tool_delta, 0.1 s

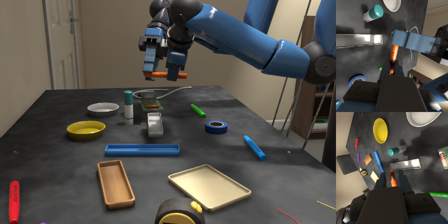R -53 170 924, -14 78 -61, 10 62 77, 36. L 14 169 907, -12 76 63, 10 -63 77, 14. Base. Camera 316, 0 30 95, 100 -1 0

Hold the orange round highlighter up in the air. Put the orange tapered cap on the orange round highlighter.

R500500497500500500500 L500500500500500500486 B500500500
